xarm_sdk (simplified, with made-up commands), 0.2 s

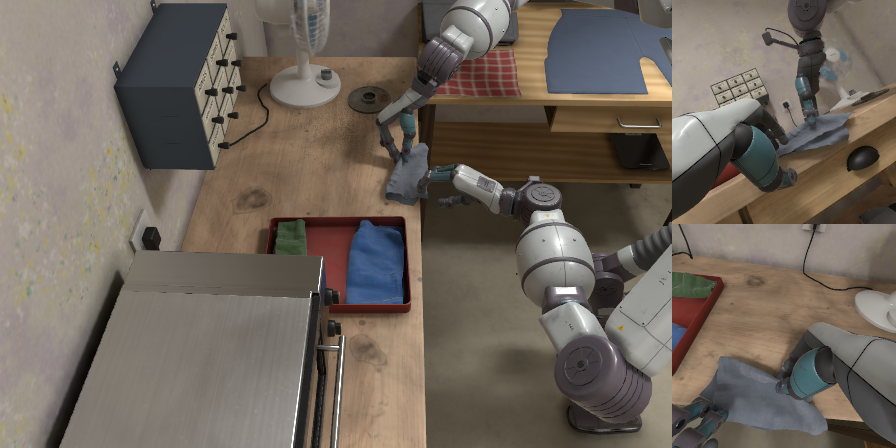R 682 -164 854, -14 39 -91, 95 -21 -24, 0, tips 20 47 154, 27 65 155, 6 61 154. L 594 -58 829, 69 -28 -67, -66 13 -74, 46, tips 22 -25 153, 30 -91 155, 6 -91 154. Base. Camera 700 985 1855, 9 -67 -74, -100 -9 -4
right.set_servo_cartesian([682.0, -163.9, 854.4, -165.2, -20.0, 72.6])
right.set_gripper_position(0)
right.move_thumb(20.3, 47.1, 154.4)
right.move_index(27.1, 64.6, 155.3)
right.move_middle(6.2, 60.9, 154.1)
left.set_servo_cartesian([594.1, -58.2, 828.6, -132.1, -5.1, -107.2])
left.set_gripper_position(326)
left.move_thumb(21.6, -25.0, 153.3)
left.move_index(29.5, -91.1, 154.6)
left.move_middle(5.5, -91.0, 154.2)
base.move(0.0, 0.0, 0.0)

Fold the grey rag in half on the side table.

right.set_servo_cartesian([682.3, -163.7, 854.2, -165.2, -20.0, 72.6])
right.move_thumb(24.1, 73.6, 144.7)
right.move_index(28.4, 47.1, 148.3)
right.move_middle(6.8, 53.8, 150.7)
left.set_servo_cartesian([594.1, -58.2, 826.6, -131.5, -4.9, -107.3])
left.move_thumb(21.5, -25.1, 153.3)
left.move_index(29.3, -91.3, 154.8)
left.move_middle(5.4, -91.4, 154.1)
